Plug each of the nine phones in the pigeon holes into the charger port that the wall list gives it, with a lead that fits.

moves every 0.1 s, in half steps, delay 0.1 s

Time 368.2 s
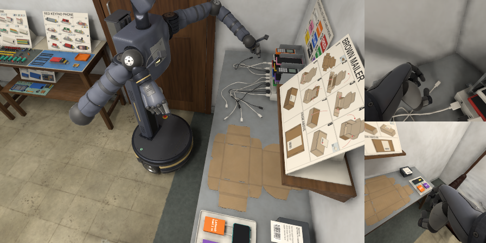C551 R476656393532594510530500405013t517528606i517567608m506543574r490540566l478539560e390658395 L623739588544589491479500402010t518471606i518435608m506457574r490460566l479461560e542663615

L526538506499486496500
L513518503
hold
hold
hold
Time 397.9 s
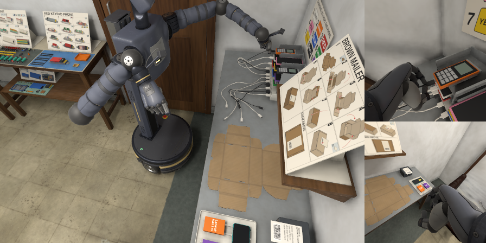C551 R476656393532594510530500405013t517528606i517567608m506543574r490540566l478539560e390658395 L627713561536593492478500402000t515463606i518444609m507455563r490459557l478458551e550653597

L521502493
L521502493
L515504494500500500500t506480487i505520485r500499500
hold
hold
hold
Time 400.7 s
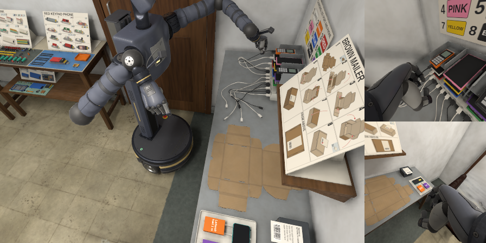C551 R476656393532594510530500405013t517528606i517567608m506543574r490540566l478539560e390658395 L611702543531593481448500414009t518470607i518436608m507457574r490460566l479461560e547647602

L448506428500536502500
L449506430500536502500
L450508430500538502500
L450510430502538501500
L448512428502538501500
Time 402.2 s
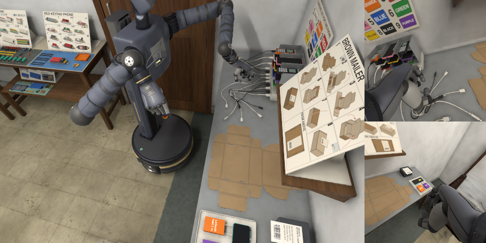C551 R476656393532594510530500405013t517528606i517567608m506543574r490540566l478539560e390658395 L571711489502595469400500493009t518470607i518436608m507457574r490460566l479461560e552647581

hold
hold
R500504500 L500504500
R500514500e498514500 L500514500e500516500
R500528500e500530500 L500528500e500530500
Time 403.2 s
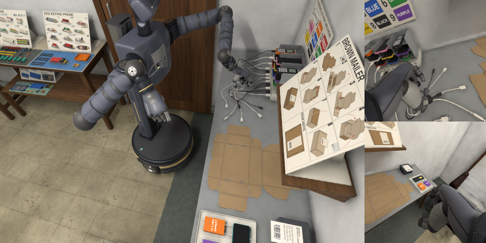C551 R476668393532594510530500405013t517528606i517567608m506543574r490540566l478539560e388668395 L571723489502595469400500493009t518470607i518436608m507457574r490460566l479461560e552658581

R500540500e502542500 L500538500e500540502
R500540500e500542500 L500540500e500540502
R500538500e500540500 L500540500e500540502
R500538500e502540500 L500538500e500538502
R500538500e500540500 L500538502e500538502
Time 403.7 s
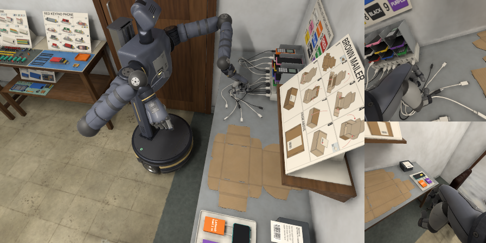C551 R476679393532594510530500405013t517528606i517567608m506543574r490540566l478539560e388680395 L571735489502595469400500493009t518470607i518436608m507457574r490460566l479461560e552670581

R500538500e500538500 L500538500e500538502
R500536500e500538500 L498538500e500536500
R498534500e502538500 L500534500e500536500
R498528500e509538496 L500526500e499532502
R500516500e511528495 L500514500e499520502
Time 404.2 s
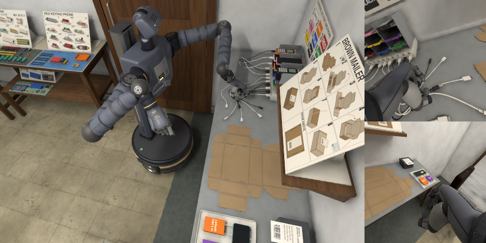C551 R476689393532594510530500405013t517528606i517567608m506543574r490540566l478539560e388690395 L571745489502595469400500493009t518470607i518436608m507457574r490460566l479461560e552680581

L500504500
hold
hold
hold
L500506498
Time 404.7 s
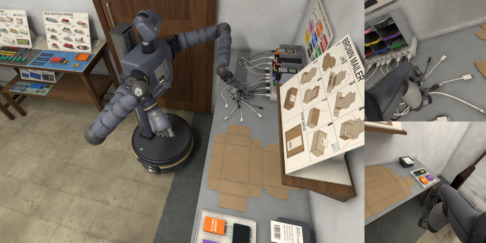C551 R476691393532594510530500405013t517528606i517567608m506543574r490540566l478539560e390693395 L571746489502595469400500493009t518470607i518436608m507457574r490460566l479461560e552682581

L501526487
L503546477501500498500
L503552479501498496500
L501544487
L499524496
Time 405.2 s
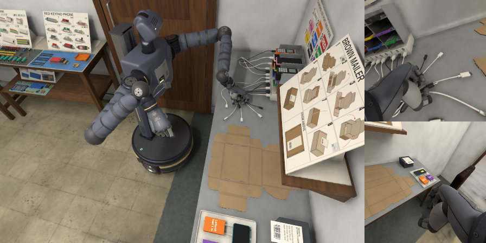C551 R476691393532594510530500405013t517528606i517567608m506543574r490540566l478539560e390693395 L572754486504595470400501492009t518470607i518436608m507457574r490460566l479461560e553686576

hold
L500508500
hold
hold
Lt500500501i500501500
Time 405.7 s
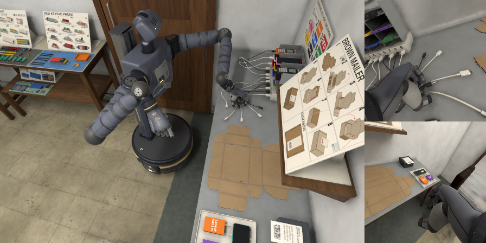C551 R476691393532594510530500405013t517528606i517567608m506543574r490540566l478539560e390693395 L572757485504595469400502492008t517469605i518436608m507457574r490460566l479461560e553688575

Lt500496501i500505500
hold
Lt500499501i501505500
Lt500502501i501505500
Lt500503501i501505500
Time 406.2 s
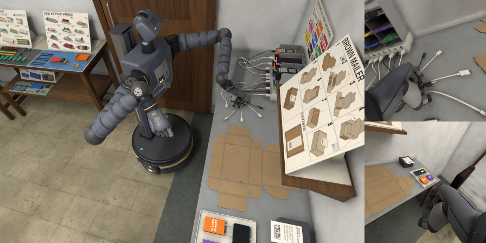C551 R476691393532594510530500405013t517528606i517567608m506543574r490540566l478539560e390693395 L571757485504595469400502492004t517467606i518441608m507457574r490460566l479461560e553688575

Li500505500
L500502500i500505500
L500484500i501505499
L500466500i500501499
L500454500t501492497i502507495m500500499r500500499l500500499
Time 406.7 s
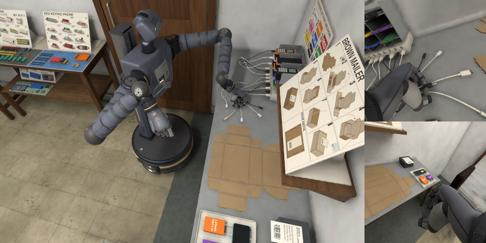C551 R476691393532594510530500405013t517528606i517567608m506543574r490540566l478539560e390694395 L572756485504595469400501492003t518470606i519447609m507457574r490460566l479461560e553687575

L498456500t502484493i503513491m500500497r500500497l500500497
L499474502t502479489i503518487
Lt502480488i503519486m500500497r500500497l501500497
L502500500t502479487i504520485m500500497r500500497l501499497
Lm500500497r500500497
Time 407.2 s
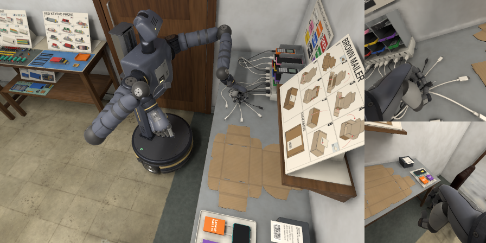C551 R476691393532594510530500405013t517528606i517567608m506543574r490540566l478539560e390693395 L571748485504595469400502492000t518467607i519447609m507456571r490460563l479461557e553683576

Lm500500497r500500497l500500498
Li505521484m500500497r500500497l500500498
hold
Lt503479487m500500497r500499498l500499498
hold
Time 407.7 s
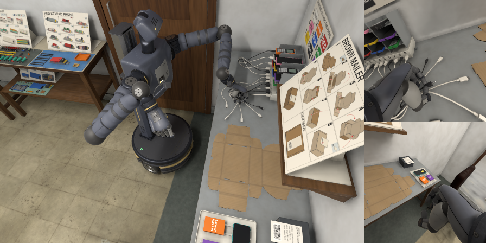C551 R476691393532594510530500405013t517528606i517567608m506543574r490540566l478539560e390693395 L572748485504595469400502492000t517466607i519446609m507456566r491460559l479460553e553683576

hold
Li505521483m500499498r499499499l500499499
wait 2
Lr500498499
hold
L495506489498506500500
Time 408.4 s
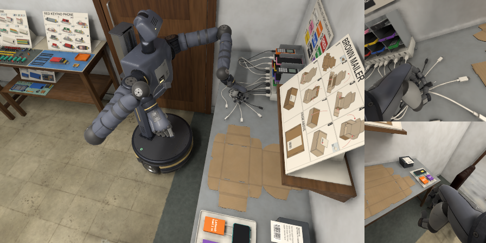C551 R476691393532594510530500405013t517528606i517567608m506543574r490540566l478539560e390693395 L572748485504595469400502492000t517466607i519447609m507455563r490458556l478459551e553683576

L488516474496512501500
L485522464495516503500
L485522462495516503500
L486518466496516501500
L486514468496514499500
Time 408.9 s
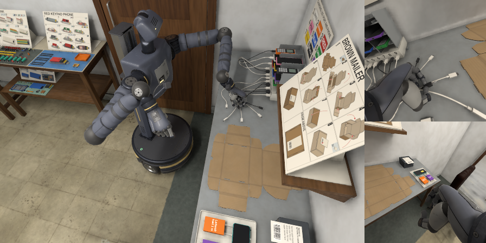C551 R476691393532594510530500405013t517528606i517567608m506543574r490540566l478539560e390693395 L569752478499594466400500502000t517466607i519446610m507455563r490457556l478459551e553686573

L487512470496514501500
L487512470496514501500e500504482
L489508472496512501500
L488508474496512501500
L492506481
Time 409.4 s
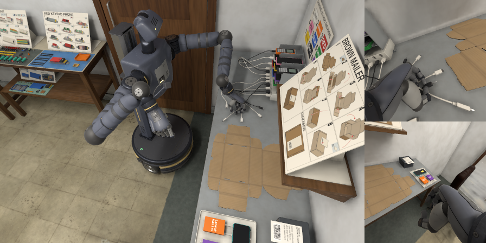C551 R476691393532594510530500405013t517528606i517567608m506543574r490540566l478539560e390694395 L565755470494593464401500515000t517466607i519446610m507455563r490457556l478459551e554688569

hold
hold
hold
L498500500500502500500
hold
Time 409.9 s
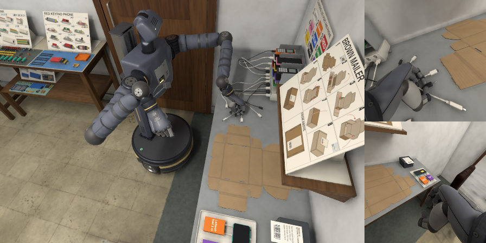C551 R476691393532594510530500405013t517528606i517567608m506543574r490540566l478539560e390694395 L564756468493593463402499519000t517466607i519446610m507455563r490457556l478459551e554689567

L500500500t502484490i503515488m500500502r500501502l500501501
Lt501495497i500501495m500501507r500501504l501502506
Lt501503499i499490498m499501507r500503507l501502505
Lt500506501i498489499m499500506r500502507l500501503
Lt500507502i499490500m500499504r500501505l500500502
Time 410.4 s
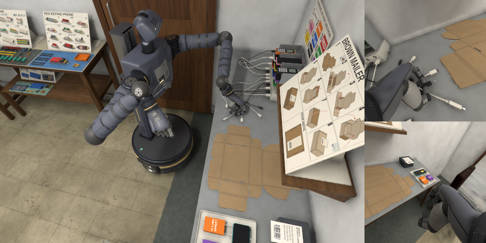C551 R476691393532594510530500405013t517528606i517567608m506543574r490540566l478539560e390694395 L564756467492593463402499519003t518467606i518441607m506456569r490460562l479461556e554689567

Lt500503500i500496500m500500502r500500502
Li500499500m500500502r500500502
Li500501500m500501502l500500502
hold
L500496500i500501500
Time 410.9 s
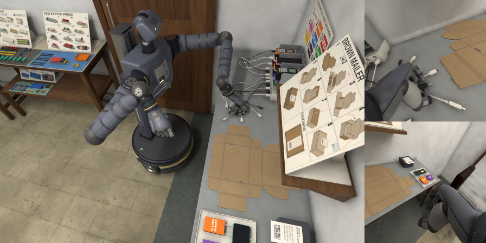C551 R476691393532594510530500405013t517528606i517567608m506543574r490540566l478539560e390694395 L564756467492593463402499519011t518471606i518434608m506457573r490460566l478461558e554689567

L500476500l501500501
L498456500500502500500
L491458498500512500500
L485472495501524498500
L482486492501532498500
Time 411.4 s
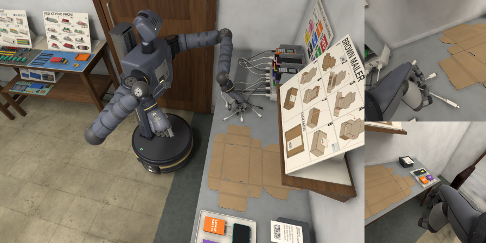C551 R476691393532594510530500405013t517528606i517567608m506543574r490540566l478539560e390694395 L563748467490593464403500525010t518471606i518435608m506457574r490460566l479461559e553686569

L480496492502534500500
L480500492502534500500
L479500491502534500500
L479500491502534500500
L479500491502534500500
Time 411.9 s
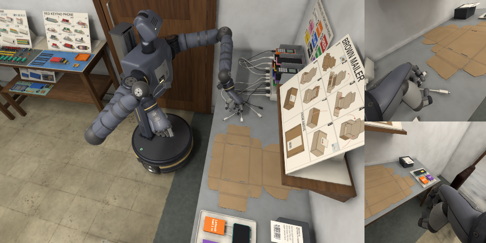C551 R476691393532594510530500405013t517528606i517567608m506543574r490540566l478539560e390694395 L557747465481594470416500554010t518471606i518435608m506457574r490460566l479461559e553684571

L480500492501534498500e498488500
L480500492501532498500
L484500493502526500500
L490500494500518500500
L495498497
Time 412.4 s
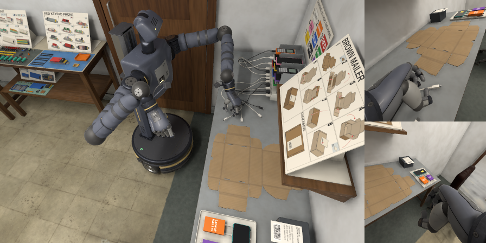C551 R476691393532594510530500405013t517528606i517567608m506543574r490540566l478539560e390694395 L552747463475594478434500575010t518471606i518435608m506457574r490460566l479461559e553682571

L498500500500502500500
hold
L500500500
L498500499500502500500
L493508496500510500500
L489516490500518500500
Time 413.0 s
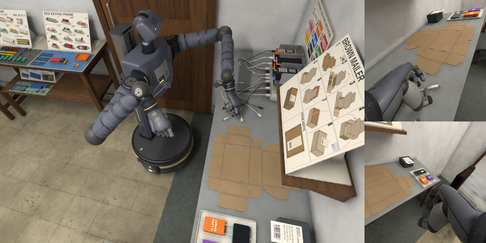C551 R476691393532594510530500405013t517528606i517567608m506543574r490540566l478539560e390694395 L551747463475594479436500577010t518471606i518435608m506457574r490460566l479461559e553682571

L487520487500522500500
L487522487500522500500
L489528490500516500500
L493532496500508500500
L495522503500504500500
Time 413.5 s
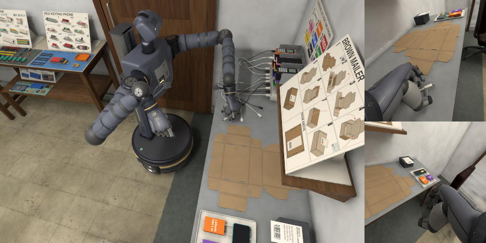C551 R476691393532594510530500405013t517528606i517567608m506543574r490540566l478539560e390694395 L548753460471594484451500587010t518471606i518435608m506457574r490460566l479461559e553686567

L496506507
L494500510
L495498512
L495500512
L498496509
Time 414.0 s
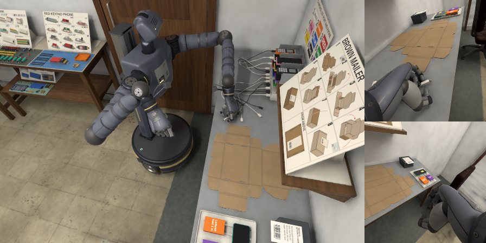C551 R476691393532594510530500405013t517528606i517567608m506543574r490540566l478539560e390694395 L546756462471594484452500588010t518471606i518435608m506457574r490460566l479461559e553688568

L503482505
L513464503
L524460505e498480509
L529468510e498484511
L521482509
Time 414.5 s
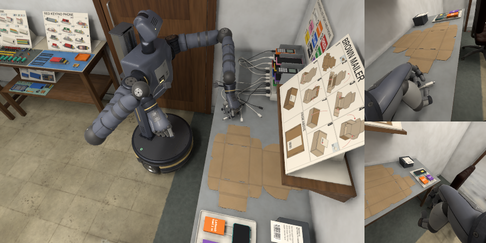C551 R476691393532594510530500405013t517528606i517567608m506543574r490540566l478539560e390694395 L549750463471594484452500588010t518471606i518435608m506457574r490460566l479461559e553685571

hold
hold
hold
hold
L487522489
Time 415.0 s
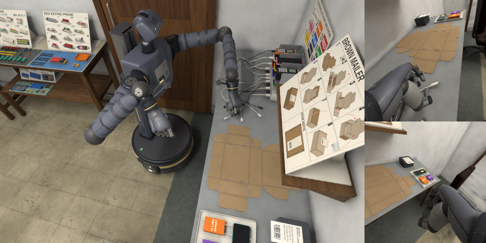C551 R476691393532594510530500405013t517528606i517567608m506543574r490540566l478539560e390693395 L551748465471594484452500588010t518471606i518435608m506457574r490460566l479461559e553684572

L477542479
L479550480
R500500500 L489542490
L498524499
hold
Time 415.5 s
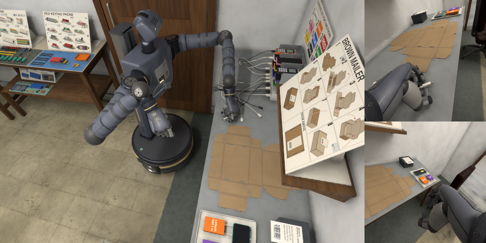C551 R476691393532594510530500405013t517528606i517567608m506543574r490540566l478539560e390693395 L547757461471594485452500588010t518471606i518435608m506457574r490460566l479461559e553688567

hold
Lt499500501
Lt499496501i500504501
hold
Lt499496500i500505500
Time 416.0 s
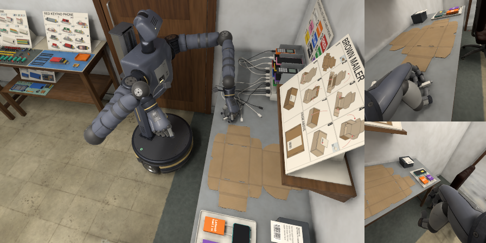C551 R476691393532594510530500405013t517528606i517567608m506543574r490540566l478539560e390693395 L547757461471594484452500588008t518469606i518437608m506457574r490460566l479461559e553688567

Lt500497500i501505500
Li501505500
Li501505500
Lt499498500i500505500
Lt499497500i500505500
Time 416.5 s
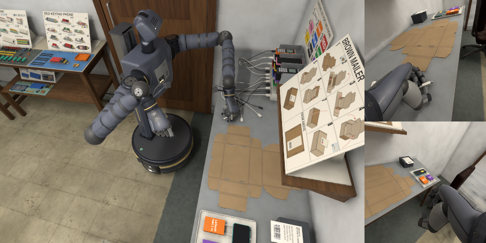C551 R476691393532594510530500405013t517528606i517567608m506543574r490540566l478539560e390693395 L547757461471594484452500588000t518465606i519444608m506457574r490460566l479461559e553688567

Lt500501500i500501500
Lt501494497i502506496m500500499r500500498l500500499
Lt502487492i503513491m500500497r500500497l500500497
Lt502482489i503516488
Lm500500497r500500497l501500497
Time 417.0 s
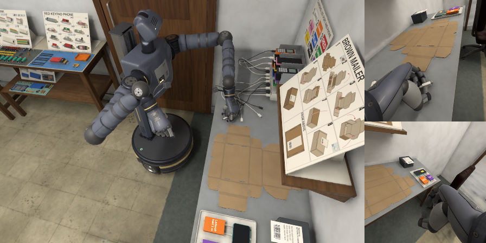C551 R476691393532594510530500405013t517528606i517567608m506543574r490540566l478539560e390693395 L547757461471594484452500588000t518464606i519446607m506457572r490460564l479461557e553688567

Lt502481489i504518488m500500497r500500497
Lm500500497r500500497l501499498
Lm500500497r500500497l500500498
hold
Lt501481488m500500497r500499497l500500498
L500502502
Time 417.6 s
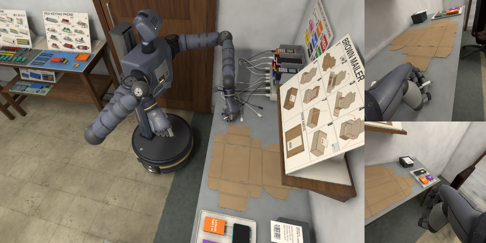C551 R476691393532594510530500405013t517528606i517567608m506543574r490540566l478539560e390693395 L547757461471594484452500588000t519464606i519446608m507457567r491460560l479460554e553688567

L504484501502496500500m500500497l500499498
L512464497502492501500m500499498r499499498
L521460493502484501500t501483489i504516489m500499498l500499499
L529470493505476503500t501487492i503512492m500499498l500499499
L531478493507474504500t500491495i502508495m500499498r500499499
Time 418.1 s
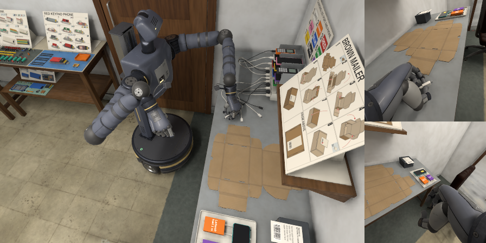C551 R476691393532594510530500405013t517528606i517567608m506543574r490540566l478539560e390693395 L550752460472595484446499584000t519464606i519446608m507456563r490459557l479459551e553685567

L533484490510476506500m500499499l500499499e494478477
L533490490510476506500r500498499
L529494491510476508500m500500501
L529496493511476510500
L529496493511476510500
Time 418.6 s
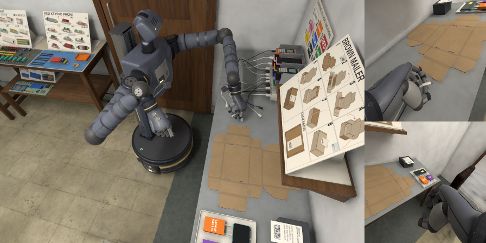C551 R476691393532594510530500405013t517528606i517567608m506543574r490540566l478539560e390693395 L558748458470594485429488569000t518464606i521446608m507455562r490457555l478458550e552681561

L531498493511476510500
L529498491509478510500
L529498491509478510500
L531498491507476511500
L529498493507478511500
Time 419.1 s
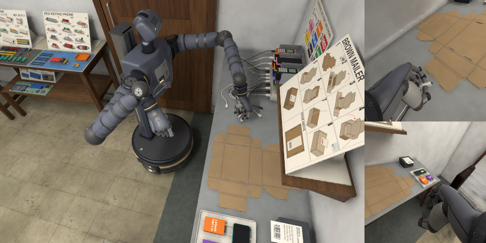C551 R476691393532594510530500405013t517528606i517567608m506543574r490540566l478539560e390693395 L566747456464592486418475551000t518464606i521446608m507455563r490457555l478458550e551681554

L527500494507478511500
L525504492506480509500
L523506493504482509500
L521508495504484507500
L519508495504486507500
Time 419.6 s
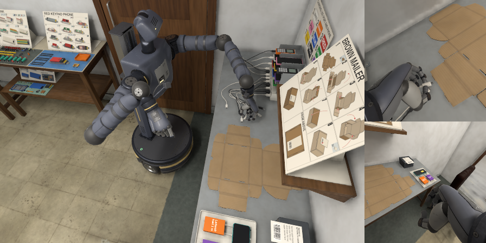C551 R476691393532594510530500405013t517528606i517567608m506543574r490540566l478539560e390693395 L573748453458589483412464532000t518464606i521446608m507455563r490457555l478458550e549683547

L516510496502486508500
L518510496501486506500t502492496l500500501
L518510496501486506500
L517510494501486506500
L518510496501488506500
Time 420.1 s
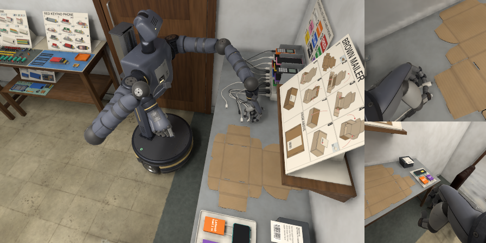C551 R476691393532594510530500405013t517528606i517567608m506543574r490540566l478539560e390693395 L578750452454586479412458520000t518464606i521446608m507455563r490457555l478458551e548686542

L518510496502488508500
L518510496502488508500
L513510495501488506500
L508504498
L502500500
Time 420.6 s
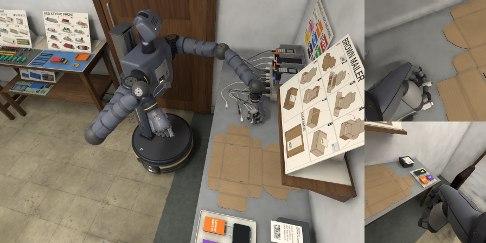C551 R476691393532594510530500405013t517528606i517567608m506543574r490540566l478539560e390693395 L582753451451584475413452509000t519464606i521446608m507455563r490457555l478458551e546691536

hold
hold
Lt501496498i500505497
Lt500501500i500501500
Lt500502500i500498500
Lt500503500i500497500
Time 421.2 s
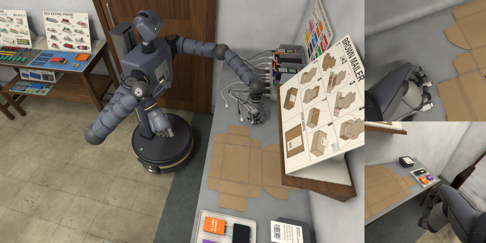C551 R476691393532594510530500405013t517528606i517567608m506543574r490540566l478539560e390693395 L582753450451584475413452508000t519465606i521446608m507455563r490457555l478458551e545691536

Lt500504500i500496499
Lt500507500i500491500m500501503r500501502l500501501
Lt499505500i498492500m500501507r500502506l501502504
Lt499501500m500502507r500501504l501501503
Li497498500m500501507r500503504l501502505
